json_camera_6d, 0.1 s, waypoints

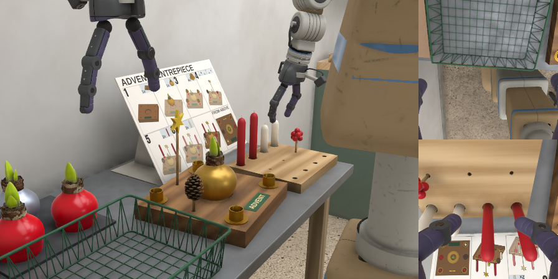R 188 -65 1157, -20 87 45, -64 23 -73, 56, tips 0 -36 146, 0 36 146. L -119 -67 611, 0 95 31, 46 -28 84, 126, tips 0 75 146, 0 -74 147. Base. Camera 464, 0 -95 -31
{"right": {"position": [0.188, -0.065, 1.157], "rotation": [0.743, 0.434, -0.509, -0.638, 0.233, -0.734], "gripper": 0.056, "thumb": [0.000, -0.036, 0.146], "index": [0.000, 0.036, 0.146]}, "left": {"position": [-0.119, -0.067, 0.611], "rotation": [-0.887, -0.140, 0.439, 0.461, -0.276, 0.843], "gripper": 0.126, "thumb": [0.000, 0.075, 0.146], "index": [0.000, -0.074, 0.147]}, "base": [0.000, 0.000, 0.000]}

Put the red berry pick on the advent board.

{"right": {"position": [0.229, -0.062, 1.224], "rotation": [0.771, 0.427, -0.472, -0.602, 0.248, -0.759], "gripper": 0.057, "thumb": [0.000, -0.037, 0.146], "index": [0.000, 0.036, 0.146]}, "left": {"position": [-0.119, -0.066, 0.611], "rotation": [-0.888, -0.141, 0.439, 0.461, -0.277, 0.843], "gripper": 0.126, "thumb": [0.000, 0.075, 0.146], "index": [0.000, -0.074, 0.147]}, "base": [0.000, 0.000, 0.000]}
